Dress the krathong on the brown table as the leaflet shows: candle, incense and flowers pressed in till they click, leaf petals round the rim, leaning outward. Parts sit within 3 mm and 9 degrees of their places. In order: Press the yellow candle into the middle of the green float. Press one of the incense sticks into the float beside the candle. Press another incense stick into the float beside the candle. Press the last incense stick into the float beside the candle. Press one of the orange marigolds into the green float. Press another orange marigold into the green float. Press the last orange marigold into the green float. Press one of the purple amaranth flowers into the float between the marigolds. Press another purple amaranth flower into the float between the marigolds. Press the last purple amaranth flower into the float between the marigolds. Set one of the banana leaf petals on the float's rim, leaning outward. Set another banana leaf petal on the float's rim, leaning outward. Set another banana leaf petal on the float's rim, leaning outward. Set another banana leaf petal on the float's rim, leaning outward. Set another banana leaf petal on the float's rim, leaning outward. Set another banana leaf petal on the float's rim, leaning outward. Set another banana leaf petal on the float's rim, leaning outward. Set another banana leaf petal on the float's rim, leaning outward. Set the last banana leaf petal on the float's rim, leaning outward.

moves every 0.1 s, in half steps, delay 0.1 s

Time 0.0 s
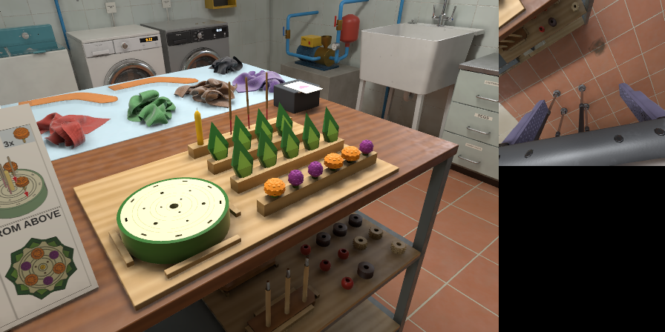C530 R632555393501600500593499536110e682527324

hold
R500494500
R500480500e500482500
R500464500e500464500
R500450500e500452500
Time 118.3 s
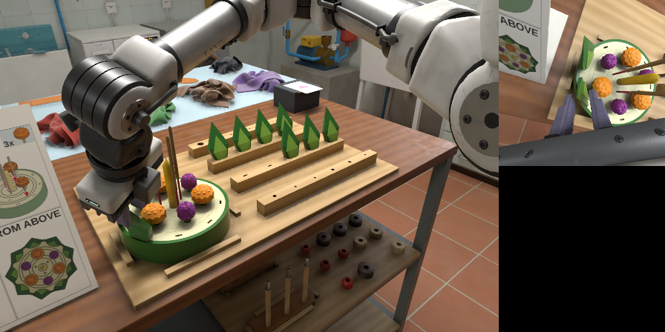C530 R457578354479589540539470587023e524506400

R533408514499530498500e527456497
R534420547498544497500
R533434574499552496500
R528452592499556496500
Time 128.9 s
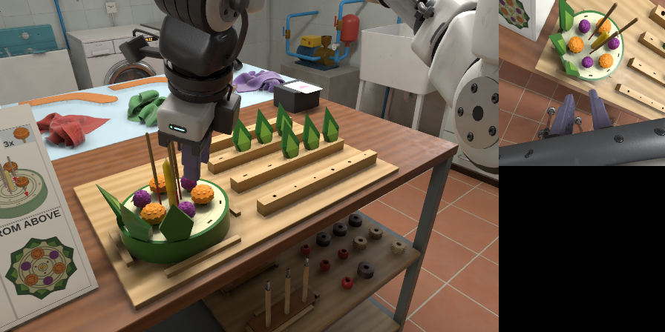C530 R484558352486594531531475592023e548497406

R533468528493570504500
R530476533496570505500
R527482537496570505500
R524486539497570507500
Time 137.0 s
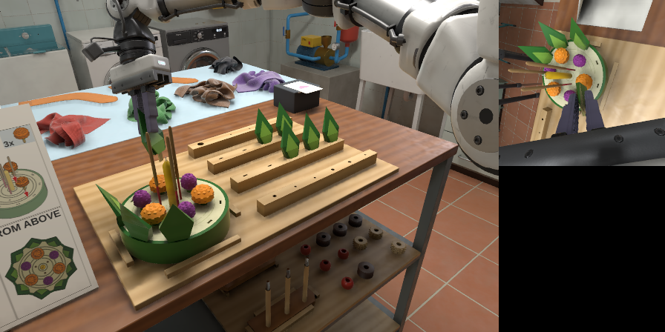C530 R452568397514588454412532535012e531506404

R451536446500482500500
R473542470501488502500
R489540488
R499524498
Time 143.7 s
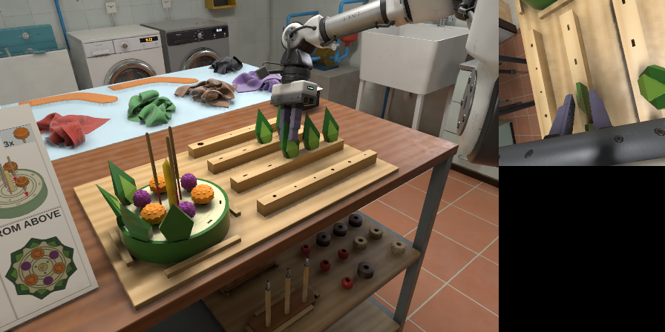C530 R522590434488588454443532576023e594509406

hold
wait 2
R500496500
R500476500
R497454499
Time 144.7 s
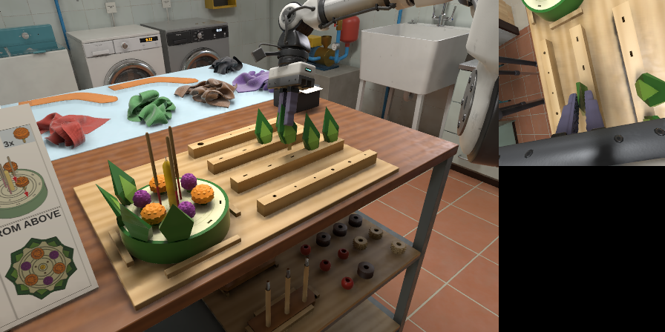C530 R519579433488588454443532576011e593503404

R391464446e449504517
R384474443e440508519
R382480442e428498515
R382484442
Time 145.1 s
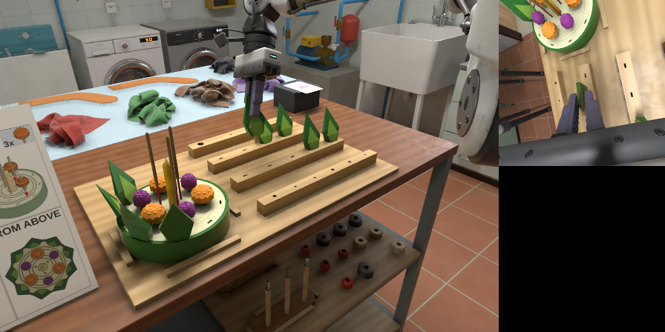C530 R498570423488588454443532576011e583501407

R383488441501500502500
R383494441
R383498444
R385506444
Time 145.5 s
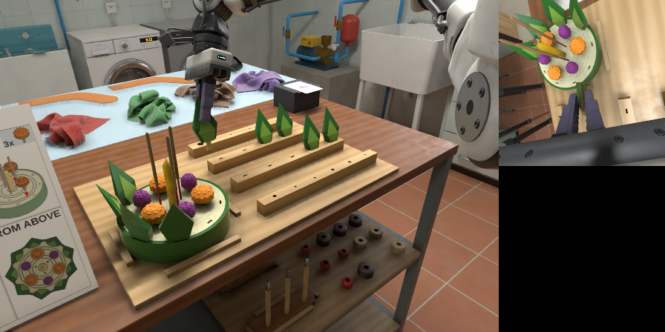C530 R474568411488588455443531576011e565500409

R399520450
R417532459
R451542477
R479544490
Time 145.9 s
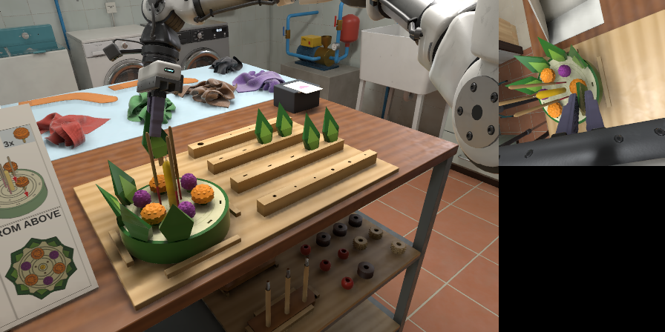C530 R453571400488588455443531576011e547504408

R496528498
R500510500
hold
R501500502
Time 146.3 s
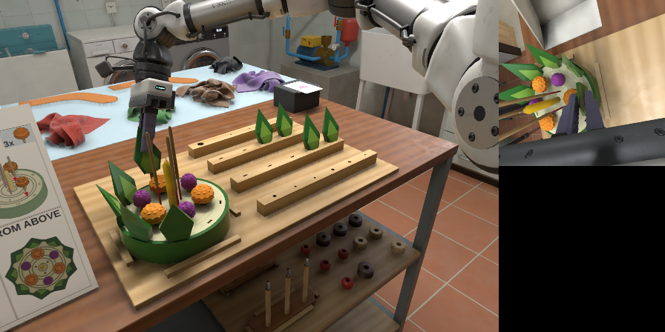C530 R450577399488588455443531576011e544507408

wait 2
R502508499
R503516501
R503520501
R501518502
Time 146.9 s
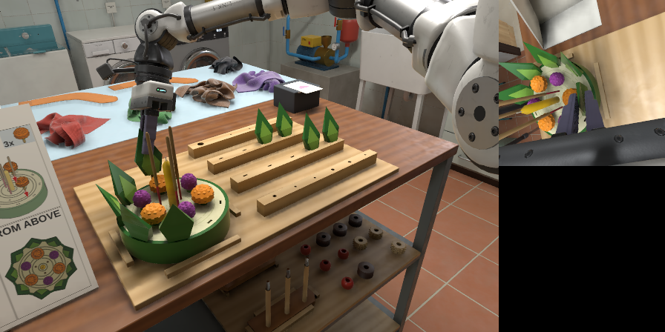C530 R450579399488588455443531576011e544507408

R500518500
R499520498
R500522500
R500520500
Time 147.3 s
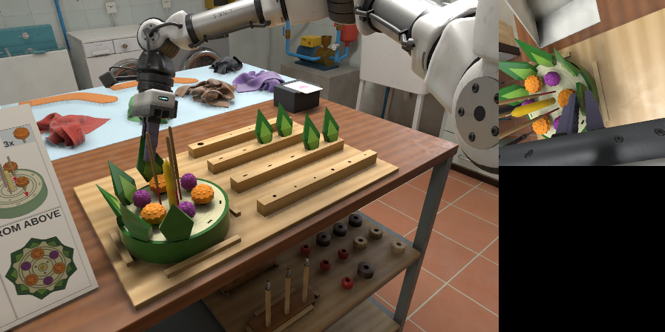C530 R450583399488588455443531576011e544509409

R500516500
R500510500
hold
hold
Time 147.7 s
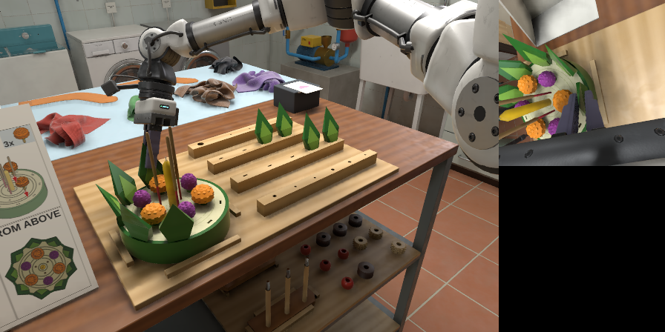C530 R450586399488588455443531576011e544511409

R500502500500500500515
R500502500500500500512
hold
hold
hold
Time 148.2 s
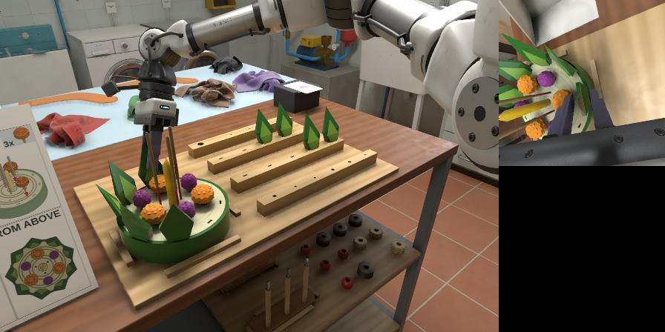C530 R450587399488588454443531576026e544511409

hold
R502490506
R504470517
R510450529
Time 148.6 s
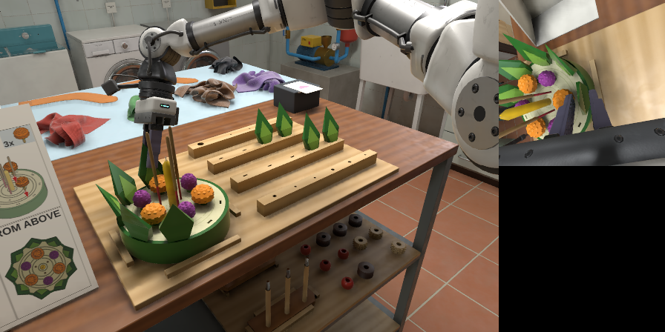C530 R451585400488588455443531576023e544511409

R517436539
R533436553
R554448572
R571464585
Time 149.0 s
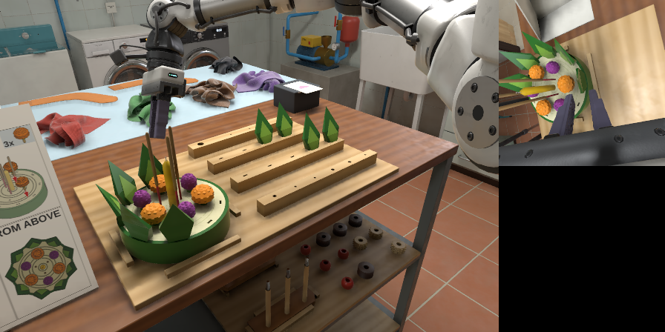C530 R456573409488588455443531576023e547506409

R579476589
R582484589
R585490590
R585494590
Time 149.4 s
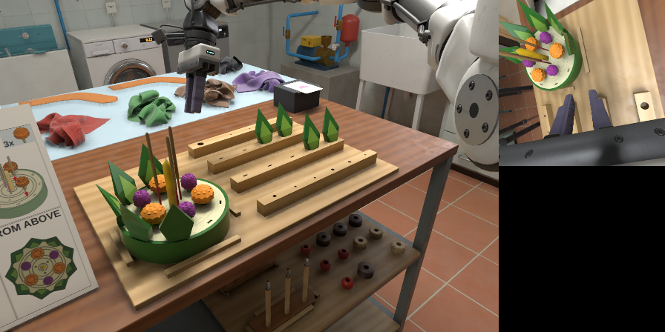C530 R472568428488588454443531576023e556505410

R587498591
R586500589
R588502588
R586508584
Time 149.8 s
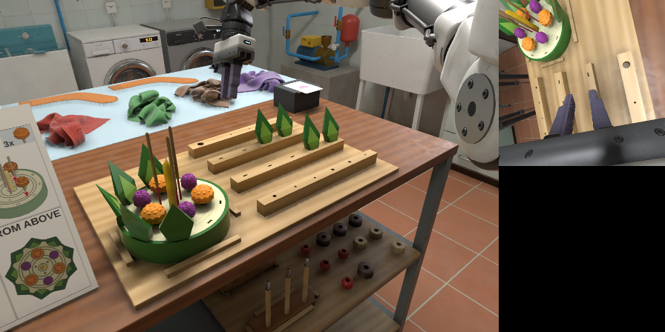C530 R490567446488588454443531576023e562508411

R584514581
R572524565
R552534542
R530542516501500497500
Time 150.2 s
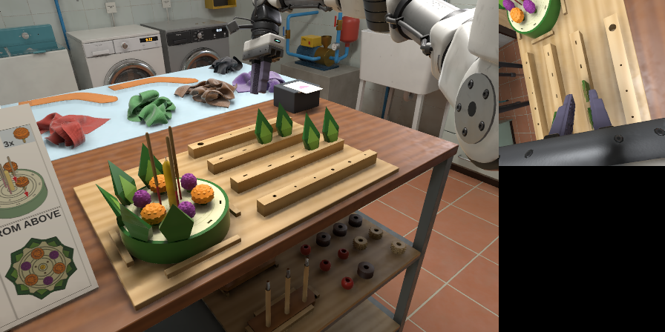C530 R506571462488588454443532576023e561514412

R509542496
R499532488
hold
R499504498
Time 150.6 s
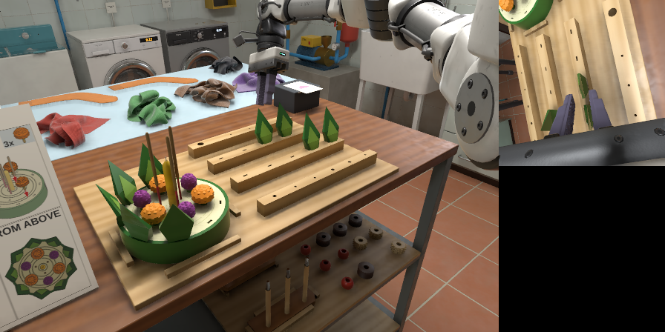C530 R508578461489588454443532576023e563517412

hold
hold
R499516491
R497534481
R495550475
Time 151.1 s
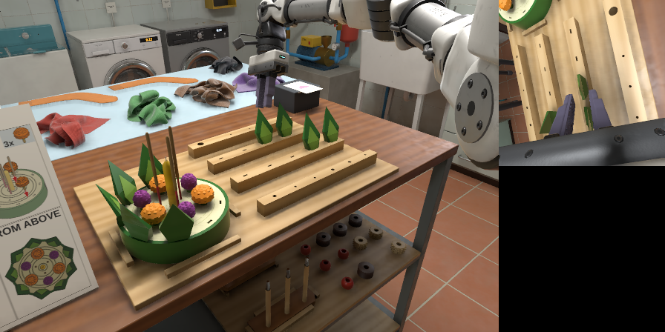C530 R508580460489588454443532576023e564517412

R493552476
R494542480
R495526486
R498512494
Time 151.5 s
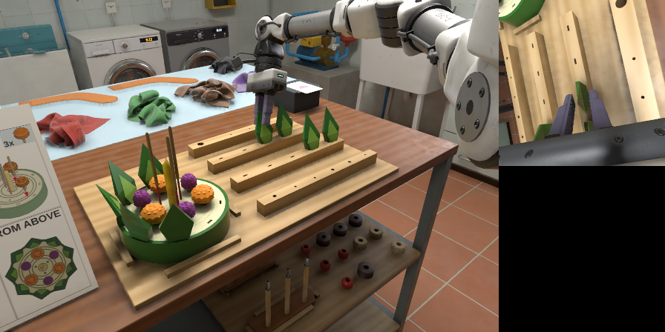C530 R507590455489588454443532576023e569520413

hold
R500500500
hold
R500500500500500500477
hold
R500500500
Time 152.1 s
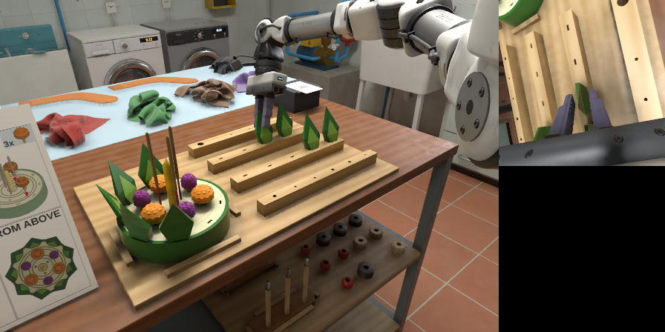C530 R507590455489588454443532576023e569521413

hold
R500496500
R500478500
R501456497500498500500
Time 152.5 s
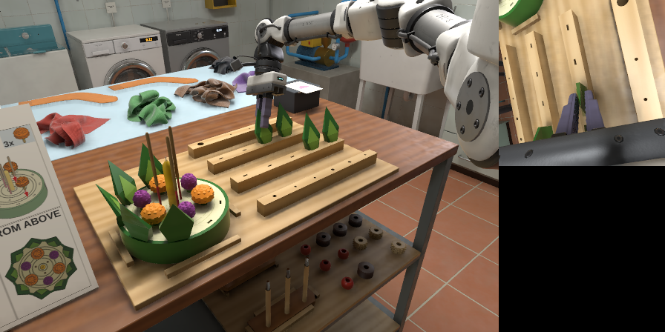C530 R507590455489588454443532576012e569521413

R501442490500484500500
R500440478500468500500
R496450459498450501500
R495460443499436498500
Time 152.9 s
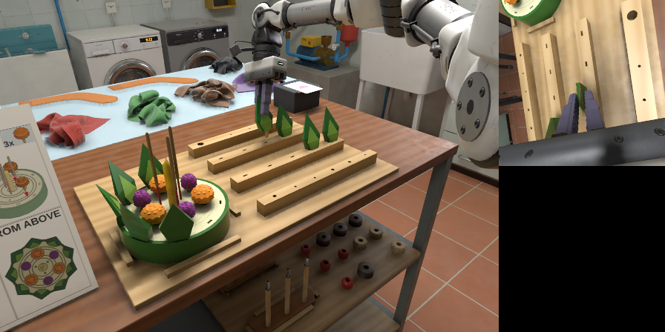C530 R507580453493588453435532569012e569515412

R493470432499430498500
R492478431500430500500
R492484431498430501500
R493486432497430499500
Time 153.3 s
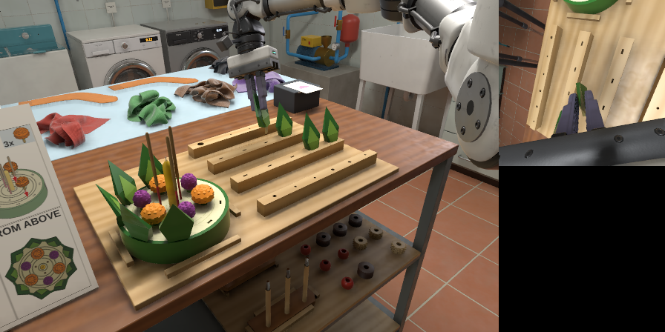C530 R505573440516588455411532532012e567509411

R492488435500430500500
R491488436500430500500
R489490437500430500500
R489492440500430500500
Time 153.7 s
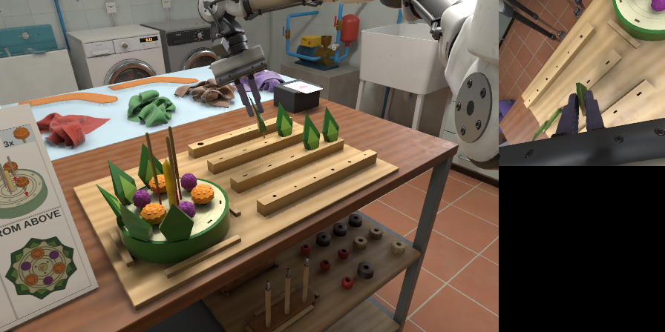C530 R504570426536588468407532484012e565503410

R489494440500428500500
R489492440500428500500
R486494440499430498500
R485494442499430498500
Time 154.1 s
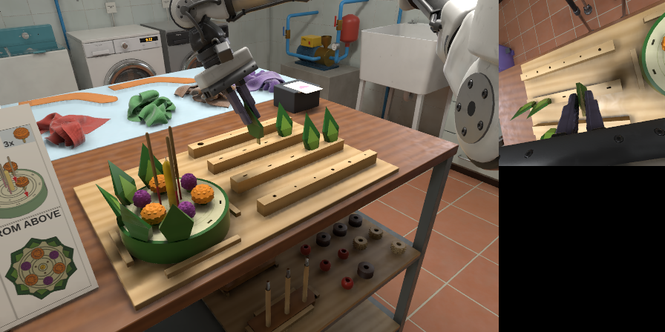C530 R502569414547588490427532439012e562499408

R485496442498430501500
R484496441498430501500
R483496439500430500500
R480498439500430500500
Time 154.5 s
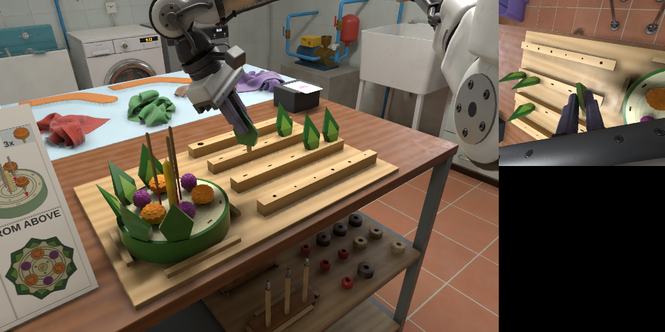C530 R499568401546588514466532411012e559496407

R479500437500430500500
R479500437498432501500
R478500435497432499500
R477502434499430498500
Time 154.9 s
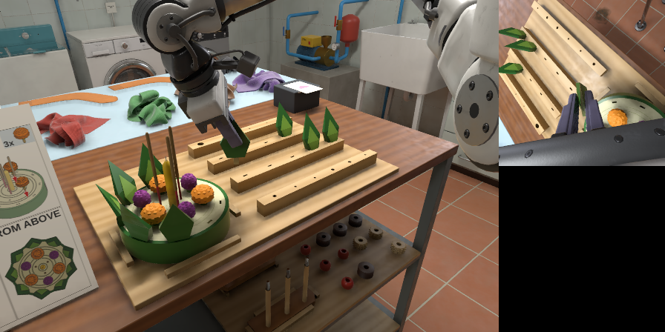C530 R495568388533588535514532406012e555493405

R476508432500430500500
R476514432500432500500
R479524437498434501500
R480532446498440501500
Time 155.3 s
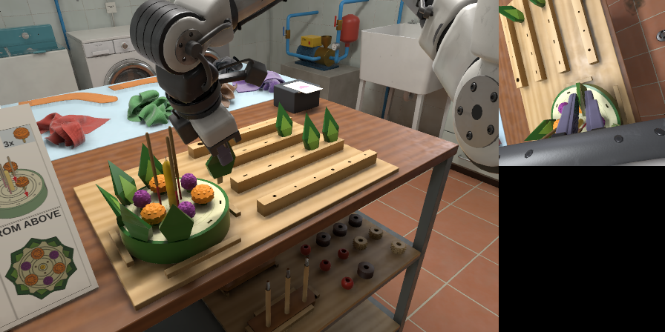C530 R490569374513588546558531425011e548493404

R487538466500456500500
R493538486500476500500
R498524497500490500500
hold
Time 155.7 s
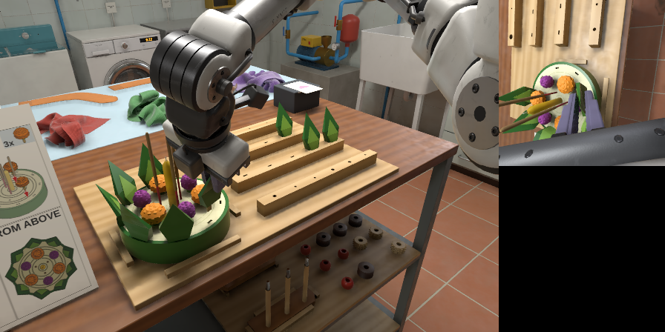C530 R487576367497588548579531447011e544496404

hold
R500508500496500498500
R498516501493500497500
R499518503
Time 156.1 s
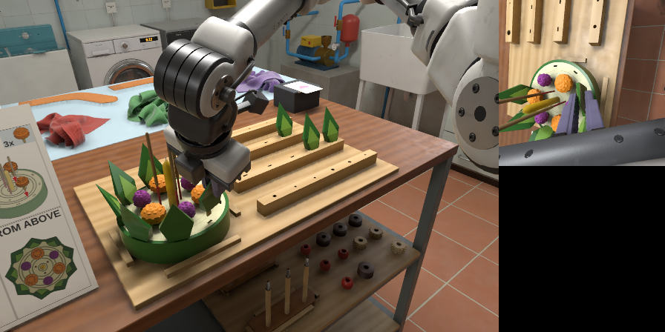C530 R487578366497588547580530448011e544497405

R499516503
R500518500
R499520498
R500522500
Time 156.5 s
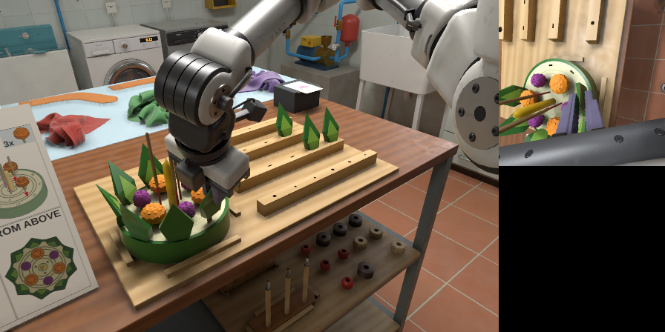C530 R487581367498589545580529447011e543499406

R500520500
R500516500
R500510500
hold
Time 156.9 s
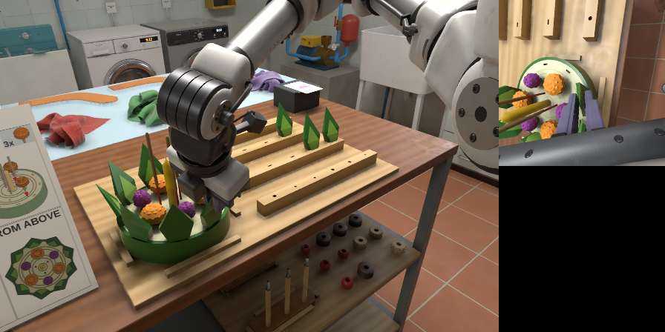C530 R487586367498589545580529447011e542501406

hold
R500502500500500500514
R500502500500500500512
hold
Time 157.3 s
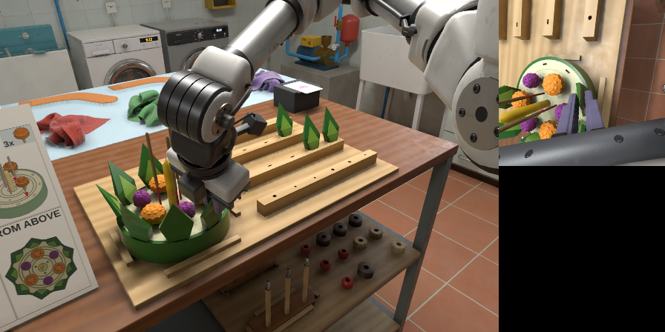C530 R487586367498589545580529448011e541501406

hold
hold
hold
R501490494
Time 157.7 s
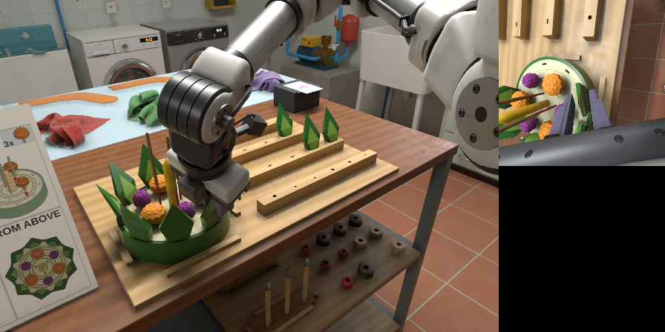C530 R487586367498589545580529448023e541502406

R502470484
R503450476499500498500
R507436474498502497500
R516438492493504493500
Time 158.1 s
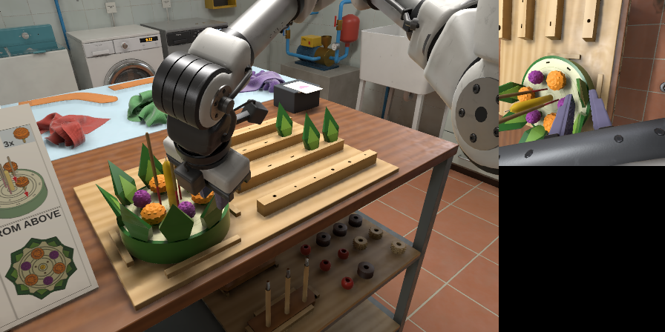C530 R487579363498589545580528447023e541498405

R530448526491506490500e563488508
R544464565488510486500
R551476594487512485500
R554484608486512483500
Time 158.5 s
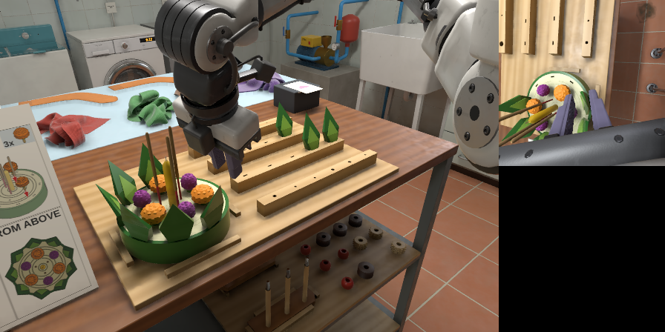C530 R494569371508592538579518441023e553495406

R553492614485512481500
R549496616485514481500
R549498616485514481500
R547500616486512483500
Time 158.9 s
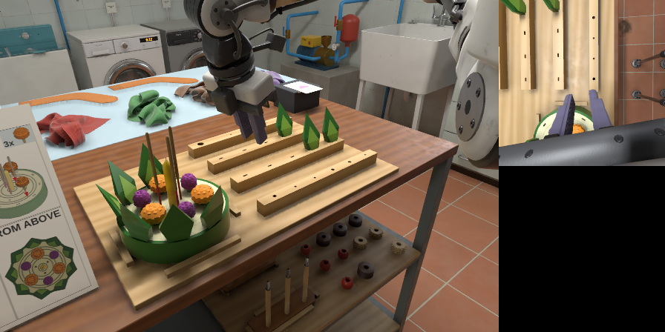C530 R504567394523594527574501433023e574498407

R545502614486512483500
R544504615486512483500
R545506617486512483500
R547508616487512485500
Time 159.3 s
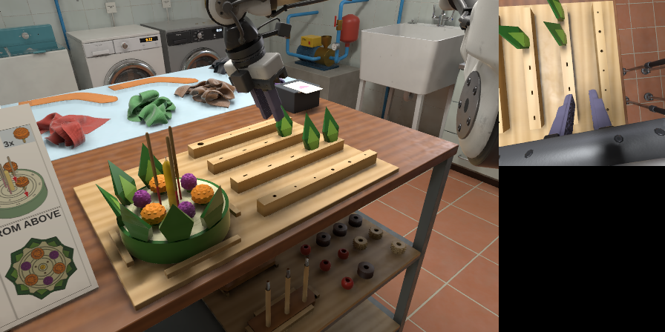C530 R514568418536592513567484428023e582501407

R547512613488510486500
R548520603490510485500e481498503
R548530586491508487500e479500505
R542534559494506492500
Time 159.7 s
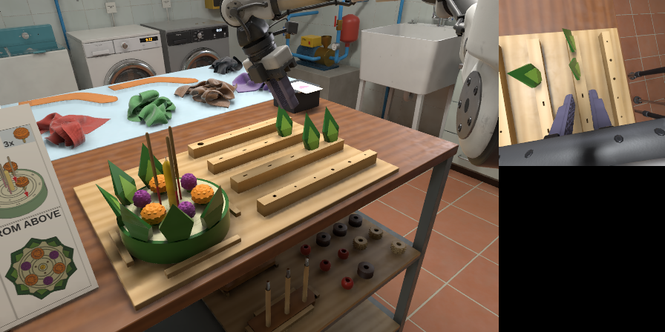C530 R524571441546589501559470425023e581503408

R531540528
R519532507501500497500
R507516500
hold
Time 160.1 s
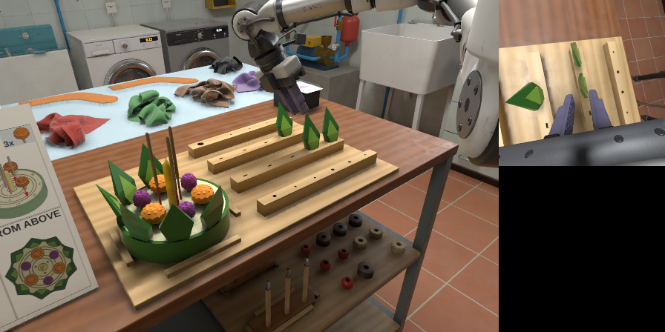C530 R530578446549587498556467424023e581506409

hold
hold
R509516499
R519534497
R528550498
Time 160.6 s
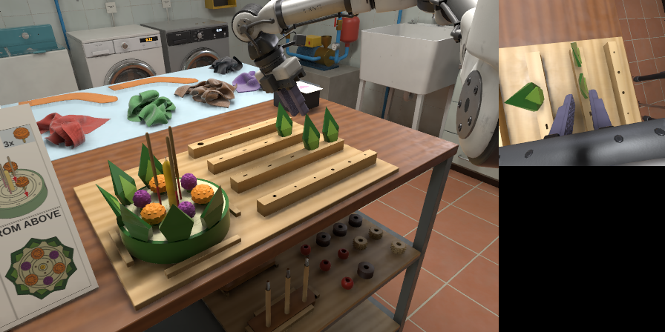C530 R530579446549587499557467424023e581507409

R529550500
R522540500
R513526498
R507512500
